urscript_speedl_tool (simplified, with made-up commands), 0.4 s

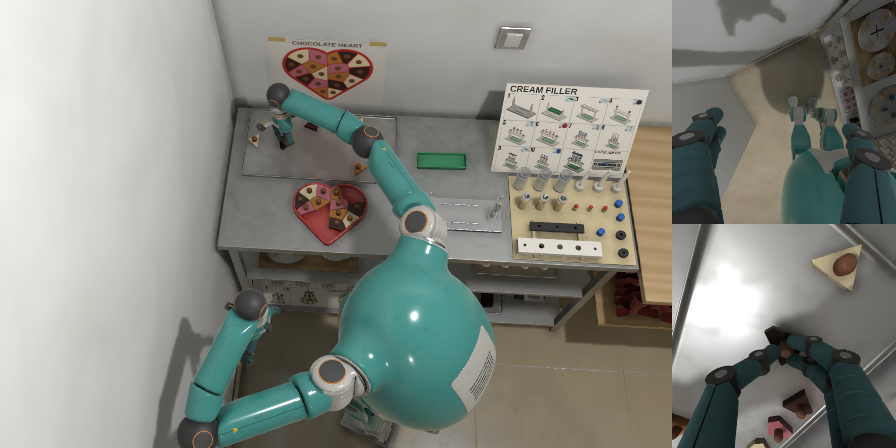R -164 1821 1197, 1 100 1, -50 0 86, 6, tips 0 -13 145, 12 12 146, -12 10 146. L -187 1638 487, 0 100 0, 50 0 86, 126, tips 0 75 145, 12 -74 147, -12 -74 147. Base. Camera 2661, 0 90 44, 100 0 0

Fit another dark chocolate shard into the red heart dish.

right: speedl(in_tool([-0.040, -0.126, -0.075, 0.00, 0.01, -0.05]), a=5)
right: rq_move(255)
right: set_thumb([0.000, 0.000, 0.000])
right: set_index([0.000, 0.000, 0.000])
right: set_middle([0.000, 0.000, 0.000])
left: speedl(in_tool([0.000, 0.000, 0.000, 0.00, 0.00, 0.00]), a=5)
left: rq_move(0)
left: set_thumb([0.000, 0.000, 0.000])
left: set_index([0.000, 0.000, 0.000])
left: set_middle([0.000, 0.000, 0.000])
set_base([0.000, 0.000, 0.000])
